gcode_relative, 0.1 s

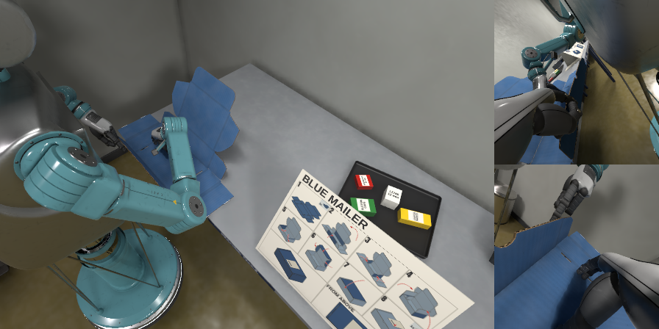R 361 49 796, 1 3 -100, 1 100 3, 96, tips 16 -9 122, 22 106 124, 4 106 126. L 227 175 822, 9 -18 -98, -44 87 -21, 0, tips 33 -78 95, 29 -110 122, 5 -40 64. Base. Camera 98 -679 1622, 42 45 -79, 74 -68 1

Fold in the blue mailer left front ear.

T1 G91 G1 X-0.6 Y-0.2 Z6.6
